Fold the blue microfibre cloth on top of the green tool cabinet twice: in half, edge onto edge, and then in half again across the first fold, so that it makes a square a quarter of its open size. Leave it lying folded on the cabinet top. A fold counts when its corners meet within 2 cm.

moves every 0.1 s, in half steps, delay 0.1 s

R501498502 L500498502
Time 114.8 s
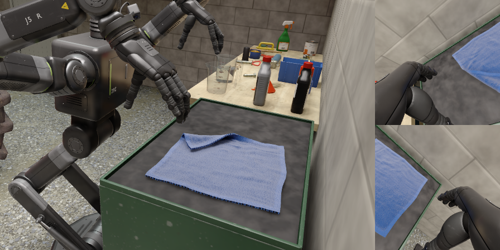C525 R486558391500600500596500471096t515488623i521606624m504606625r487607622l472604602e391540389 L511545487500600500404500529096t515512623i521394624m504394625r487393622l472396602e508511570

L498512489500504500500
L497534468501512502500
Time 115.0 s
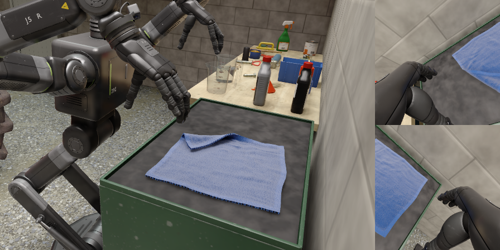C525 R486558391500600500596500471096t515488623i521606624m504606625r487607622l472604602e391540389 L511545487500600500404500529096t515512623i521394624m504394625r487393622l472396602e508511570

R500498502 L497558446503520503500
L496572431503526505500
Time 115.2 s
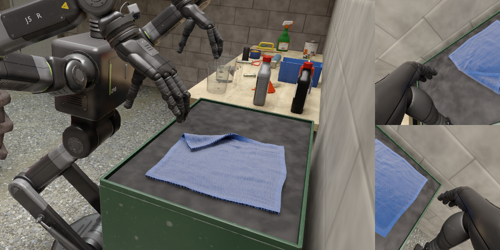C525 R486558392500600500596500471096t515488623i521606624m504606625r487607622l472604602e391540389 L511550481499600501406498535096t515512623i521394624m504394625r487393622l472396602e510514565

L494578422503530505500
L494580422503534505500
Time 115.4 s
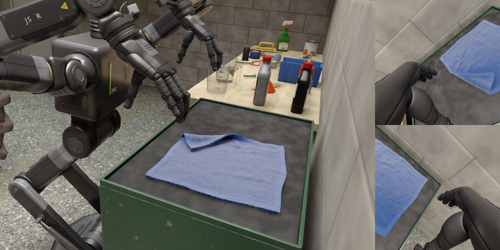C525 R486558391500600500596500471096t515488623i521606624m504606625r487607622l472604602e391540389 L510558473497600503411496545096t515512623i521394624m504394625r487393622l472396602e513518559

L492580424503536505500e518544441
L493580426505536505500
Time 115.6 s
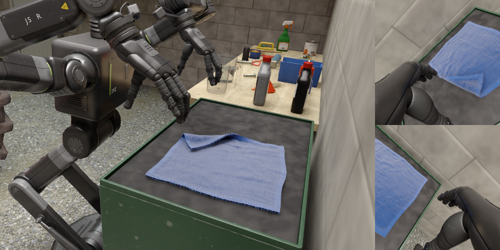C525 R486558391500600500596500471096t515488623i521606624m504606625r487607622l472604602e391540389 L509567465496600505417494555096t515512623i521394624m504394625r487393622l472396602e515522553

L494576433505536505500
L494572439505538505500
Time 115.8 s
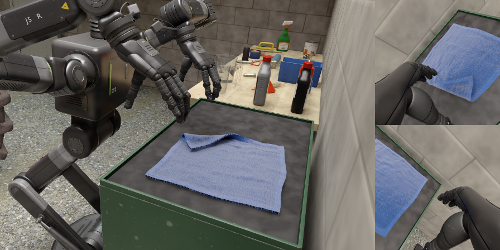C525 R486558391500600500596500471096t515488623i521606624m504606625r487607622l472604602e391540389 L509573460495600507422492563096t515512623i521394624m504394625r487393622l472396602e515524550

L496566448502538507500
L496562456502538507500
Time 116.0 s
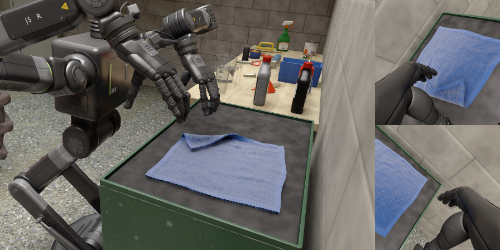C525 R486558391500600500596500471096t515488623i521606624m504606625r487607622l472604602e391540389 L508581452494599510434488574096t515512623i521394624m504394625r487393622l472396602e518533543

L496556466503536505500
L497550477503536505500
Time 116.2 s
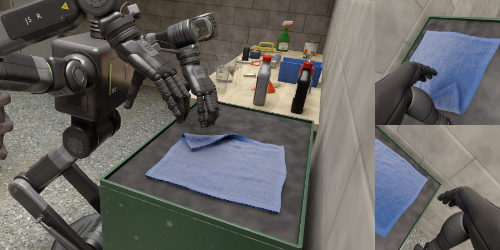C525 R486558391500600500596500471096t515488623i521606624m504606625r487607622l472604602e391540389 L508587449493599513445486582096t515512623i521394624m504394625r487393622l472396602e519538540

L497540487503530505500e507534487
L499532494503524505500e504524491
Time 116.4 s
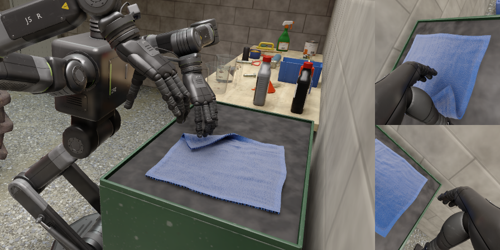C525 R486558391500600500596500471096t515488623i521606624m504606625r487607622l472604602e391540389 L507591447493599514453484587096t515512623i521394624m504394625r487393622l472396602e519541539

L500518498501516502500
hold
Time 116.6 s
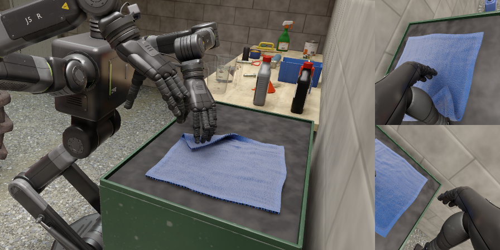C525 R486558391500600500596500471096t515488623i521606624m504606625r487607622l472604602e391540389 L507594446493598516459482590096t515512623i521394624m504394625r487393622l472396602e520543538

hold
hold
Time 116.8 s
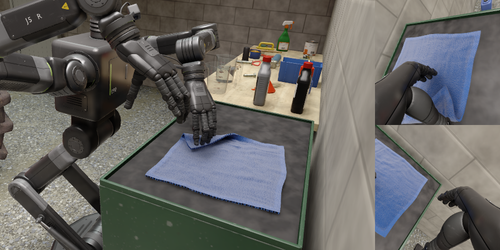C525 R486558391500600500596500471096t515488623i521606624m504606625r487607622l472604602e391540389 L507595446493598516461482590096t515512623i521394624m504394625r487393622l472396602e520544538

hold
L499498504
L499496506
hold
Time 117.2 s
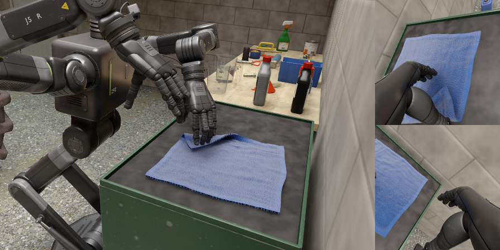C525 R486558391500600500596500471096t515488623i521606624m504606625r487607622l472604602e391540389 L507595446493598516461482590096t515512623i521394624m504394625r487393622l472396602e520544538

hold
hold
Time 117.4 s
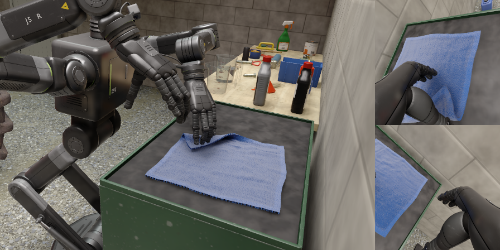C525 R486558391500600500596500471096t515488623i521606624m504606625r487607622l472604602e391540389 L507594447493598516461482590096t515512623i521394624m504394625r487393622l472396602e521544539

L499514504
L498530508
